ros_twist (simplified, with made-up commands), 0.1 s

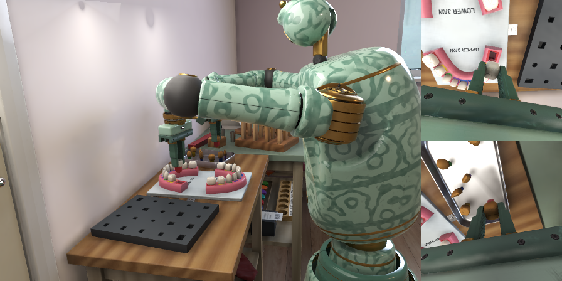R 501 -283 94, -1 0 -100, -28 -96 0, 23. L 546 41 104, 0 0 -100, 28 96 1, 23. Base. Camera 191 987 432, 25 -93 -26, -97 -24 -5

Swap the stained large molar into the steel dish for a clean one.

right_twist: {linear: {x: 0.003, y: -0.001, z: -0.023}, angular: {x: 0.00, y: 0.00, z: 0.00}}
right_gripper: {position: 0.000}
left_twist: {linear: {x: -0.002, y: 0.003, z: -0.029}, angular: {x: 0.00, y: 0.00, z: 0.00}}
left_gripper: {position: 0.000}
cmd_vel: {linear: {x: 0.000, y: 0.000}, angular: {z: 0.00}}
